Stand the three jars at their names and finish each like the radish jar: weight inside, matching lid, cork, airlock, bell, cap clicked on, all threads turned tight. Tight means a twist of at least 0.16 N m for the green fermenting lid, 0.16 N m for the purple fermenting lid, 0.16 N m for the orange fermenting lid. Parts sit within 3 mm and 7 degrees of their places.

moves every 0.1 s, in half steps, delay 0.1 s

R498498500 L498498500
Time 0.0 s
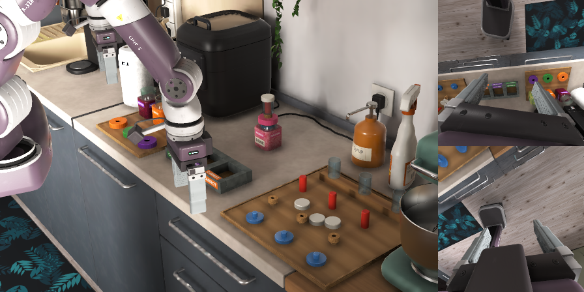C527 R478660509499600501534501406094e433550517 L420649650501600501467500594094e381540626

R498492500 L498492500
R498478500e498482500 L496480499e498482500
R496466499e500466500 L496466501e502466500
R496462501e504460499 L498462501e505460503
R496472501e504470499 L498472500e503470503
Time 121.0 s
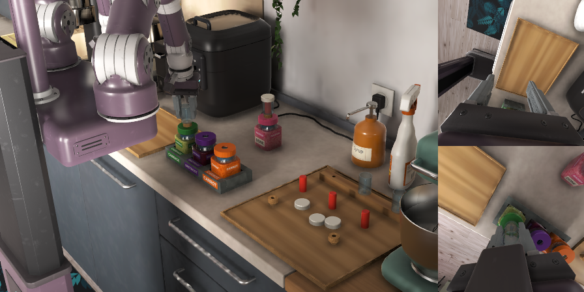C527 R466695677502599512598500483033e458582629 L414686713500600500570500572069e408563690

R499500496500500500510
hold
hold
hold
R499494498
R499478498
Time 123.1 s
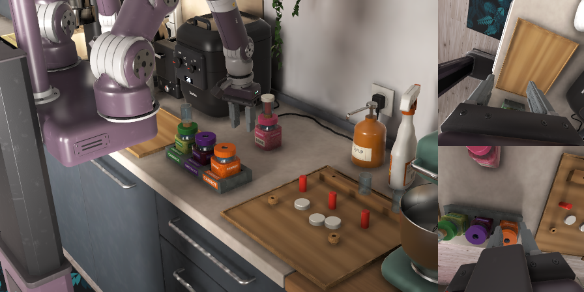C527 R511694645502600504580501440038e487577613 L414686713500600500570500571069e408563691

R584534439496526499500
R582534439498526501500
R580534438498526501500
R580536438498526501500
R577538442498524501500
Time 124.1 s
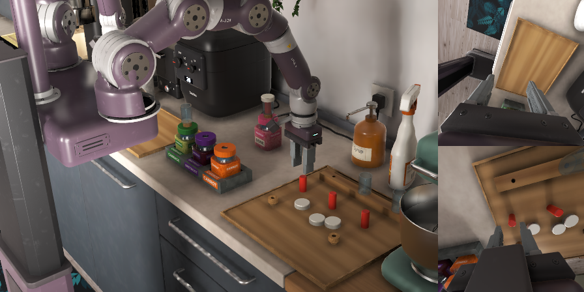C527 R544711621499600500554501416038e510596599 L415686713500600500570500572069e408563691

hold
hold
R500512498
R503524497
R503524497500500498500
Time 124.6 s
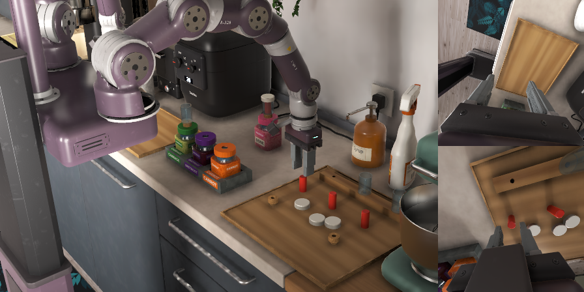C527 R544714621499600500554500416038e510600599 L414686713500600500570500572069e408563691

R500520498
R498510500
hold
R499498498
hold
R499498498500500500477
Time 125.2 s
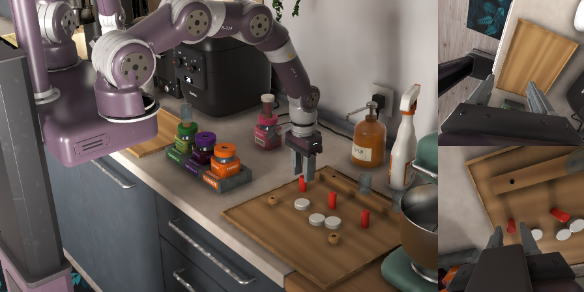C527 R544717621500600500554500416038e510602599 L414686713500600500570500572069e408563691

hold
hold
hold
R496490499500498500500
R491472504500496500500
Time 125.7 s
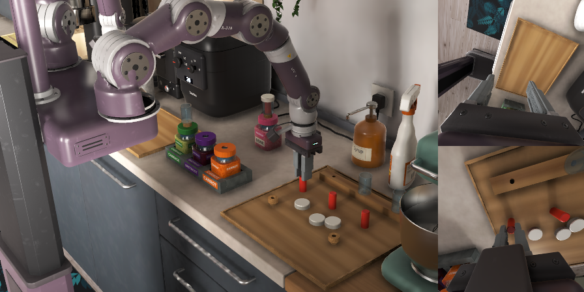C527 R544717621500600500554500416018e510601599 L414686713500600500570500572069e408563691

R474458516500492500500
R447450533500484500500
R428448547500478500500
R420448553500478502500
R420448553500478502500
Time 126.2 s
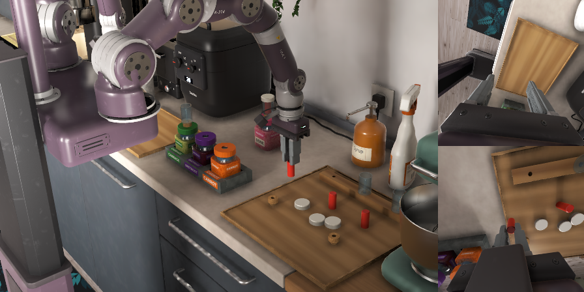C527 R532705629501600500565499424018e501587606 L414686713500600500570500572069e408563691

R420450553501476502500
R420452553501476502500
R420450553500476502500
R420450553500476502500
R420450553500476502500
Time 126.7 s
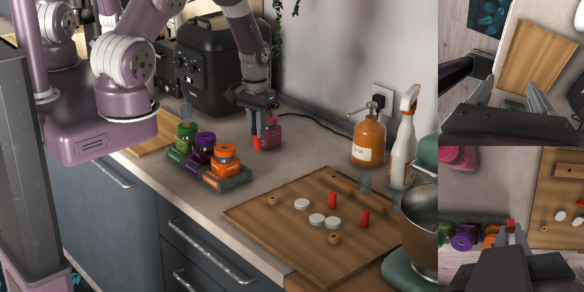C527 R511692644501600500580499440018e486575614 L414686713500600500570500572069e408563691

R420450553502476500500
R420450551501476502500
R420450551500476502500
R420450553500476502500
R420452555502474500500
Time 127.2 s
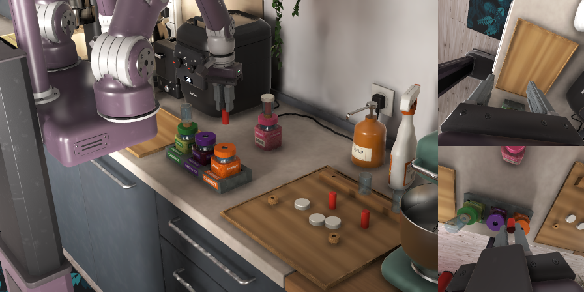C527 R490679659501600500591499459018e470567618 L414686713500600500570500572069e408563691

R418456555502474500500
R420464553500476502500
R423480550500476502500
R440498539501482502500
R464518522502490500500
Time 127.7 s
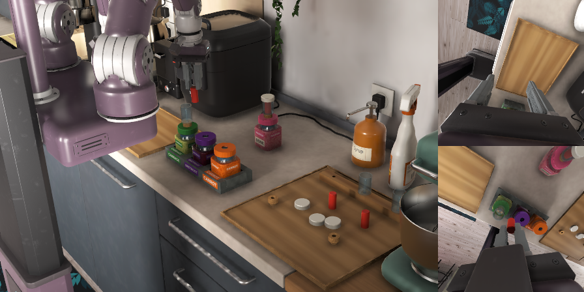C527 R469671674500600500598500480018e458567623 L414686713500600500570500572069e408563690

R484522509502494500500
hold
hold
hold
R499498498
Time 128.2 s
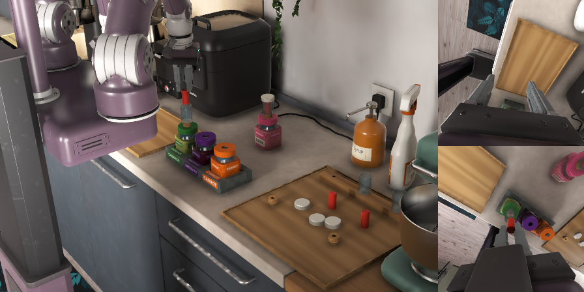C527 R466674676500600501599500484018e457570624 L414686713500600500570500571069e408563690

R498500500
R500506500500500502500
R500512500501500504500
R500516498
R501520496
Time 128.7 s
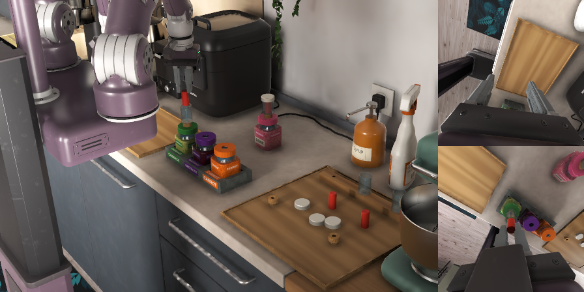C527 R466676677498600501599502484018e458572625 L414686713500600500570500572069e408563690

R499530496
R499534498
R499532498
R499524496
R499514498
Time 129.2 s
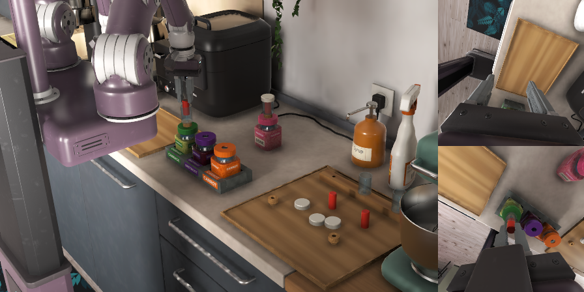C527 R466684677498600501599502484018e458577628 L414686713500600500570500572069e408563690

R499506496
hold
R501498496
R500498498
hold
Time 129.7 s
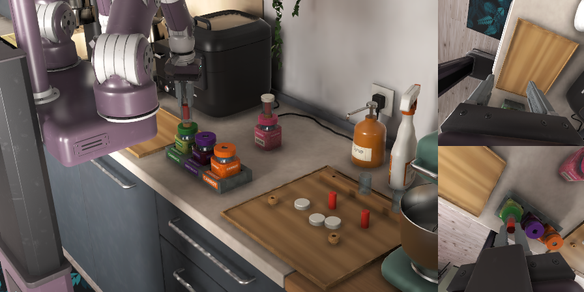C527 R466686677498600501599502484018e459578628 L414686713500600500570500572069e408563690

hold
R501498496
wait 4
R500498498500500500510
R500498498500500500507
hold
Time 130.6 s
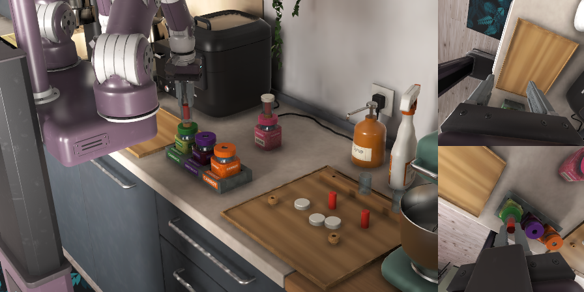C527 R466686677498600501599502484026e459578628 L414686713500600500570500572069e408563690

R499498496
hold
hold
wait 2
R501478496
R504460493500502500500
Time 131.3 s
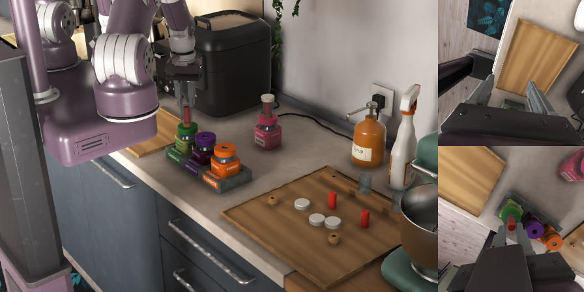C527 R466686677498600501599502484025e459578628 L414686713500600500570500572069e408563690

R528466469500512500500
R554484443498520500531
R570504428498526500500
R575520425500528500500
R575528425500528498500
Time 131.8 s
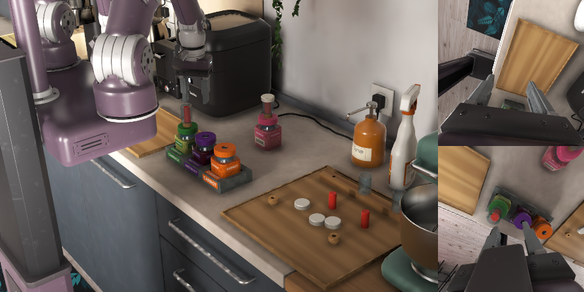C527 R478681665498600501595502469056e467570621 L414686713500600500570500571069e408563690

R574530427499528498500
R572530426498528500500
R572530426498526500500
R573530424500526498500
R573532424500528498500
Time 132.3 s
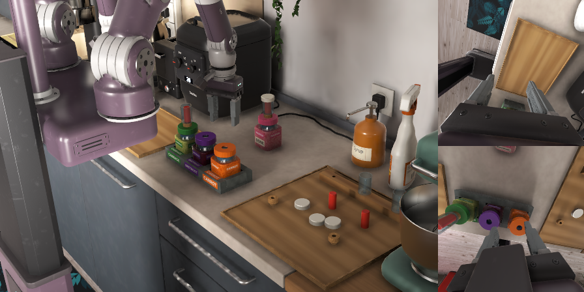C527 R498689646498600500584501446056e481572613 L414686713500600500570500572069e408563691

R575532425499528498500
R575532425498528500500
R575532425498528500500
R575532425499528498500
R573534424499526498500
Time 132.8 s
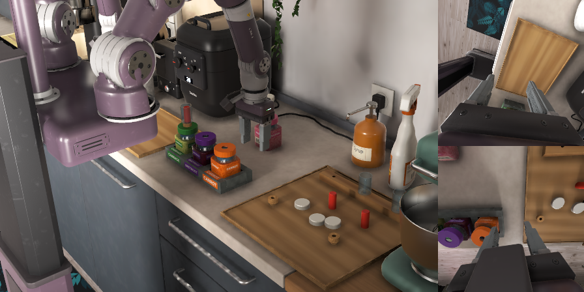C527 R517698626498600500567501426056e497579603 L414686713500600500570500572069e408563691

R572534426500526498500
R572538428500526498500
R569544432499526498500
R559552440499522498500
R546554451499518498500
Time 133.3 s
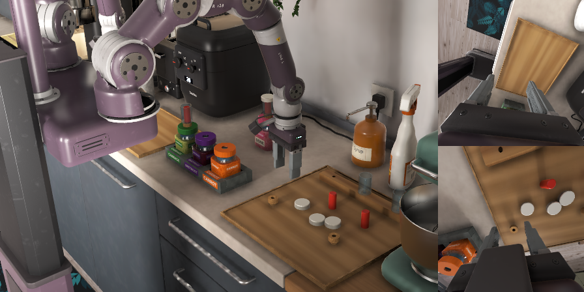C527 R536709608499600500547501412056e510591592 L414686713500600500570500572069e408563691

R530548468499512498500
R516538483
R505520495500502498500
R500506498
hold
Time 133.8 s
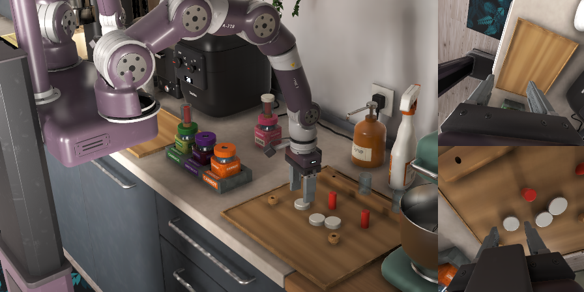C527 R541719602499600500541500409056e513599589 L415686713500600500570500572069e408563691

hold
R499514498500500498500
R500530498500498498500
R499534498
R500528498
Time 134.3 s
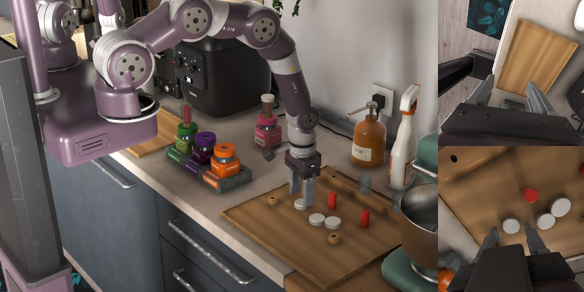C527 R541724602500600500541500409056e514604589 L414686713500600500570500572069e408563691

R499514498
R499502498
hold
R499498498500500500477
hold
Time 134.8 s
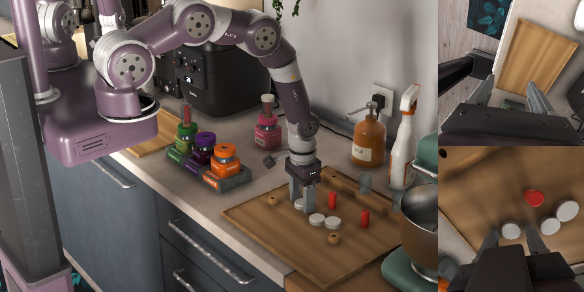C527 R541726602500600500542500409056e514606589 L414686713500600500570500572069e408563691

hold
hold
R498496500
R498478500500500498494
R496456501
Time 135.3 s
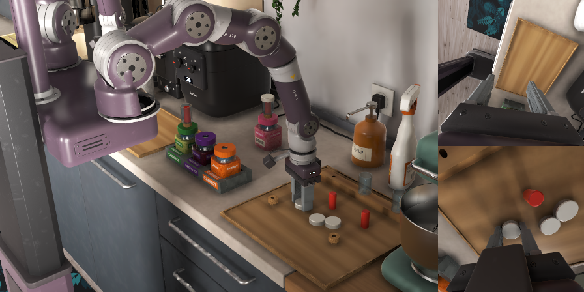C527 R541725602501600500542500409039e514604589 L415686713500600500570500572069e408563691

R479438520500492500500
R456432539500484502500e478432532 Le502500499
R440438554500480502500
R432448564500476502500 L498498500
R427454569501474502500
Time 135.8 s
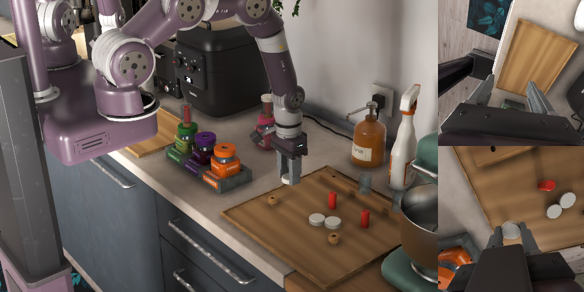C527 R530709613501600500554499416039e506587598 L414686713500600500570500572069e408563690

R427456569501474502500
R425458569500472502500
R425458569500472502500
R424458571501474502500
R424460571501474502500
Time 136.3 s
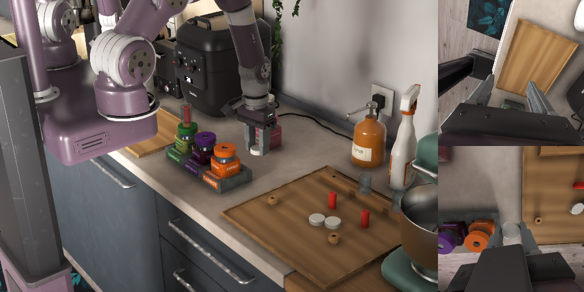C527 R511698632501600500573499432039e491577610 L414686713500600500570500572069e408563690

R425460569502472500500
R427458569502472500500
R425458569500472502500
R425458569500474502500
R427458569500474502500
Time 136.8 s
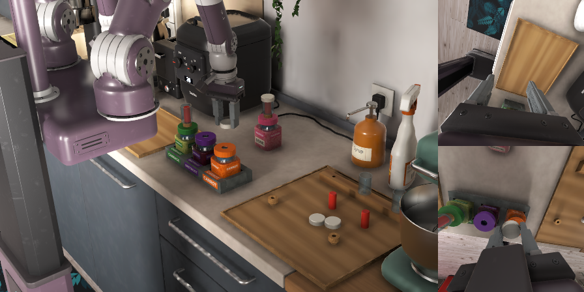C527 R492687651501600500588499452039e475570618 L414686713500600500570500572069e408563690

R427460569501472502500
R425464569501472502500
R422468570502472500500
R427482567500474500500
R435498559500476502500
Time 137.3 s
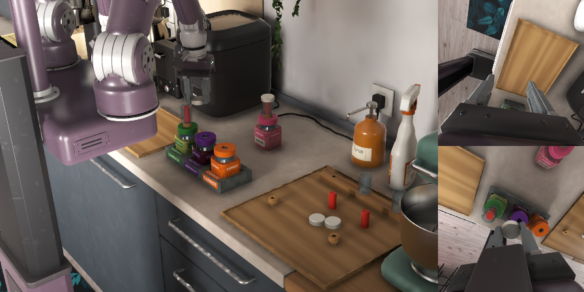C527 R472679670501600500597499475039e461570624 L414686713500600500570500572069e408563690

R456514541501484502500
R477524521502492500500
R490518506
R498506500
hold
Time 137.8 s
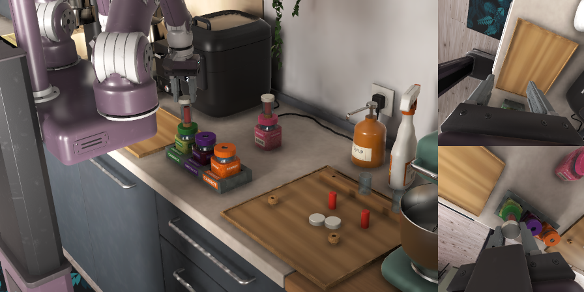C527 R466683677500600500599500483039e458576628 L414686713500600500570500571069e408563690

hold
R499504494511500498500
R498510489519500498500
R498510489519500498500
R499506494515500497500
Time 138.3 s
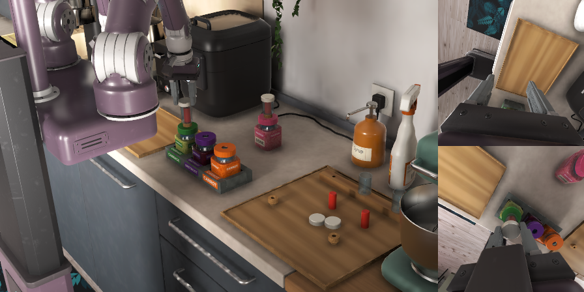C527 R466685676502599510599500483039e457573626 L414686713500600500570500572069e408563690

R500504498509500498500
R500500502
R500500502
R500498502
R500498500489500502500
